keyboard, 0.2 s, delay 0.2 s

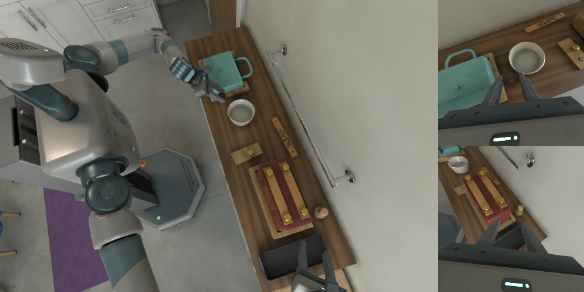R 249 785 -72, 25 77 59, 92 0 -39, 60. L -43 914 584, 57 82 3, 7 0 -100, 45. Base. Camera 1015, -6 94 34, 100 6 0

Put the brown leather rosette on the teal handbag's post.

L> a13 r2 w43 q4 x10
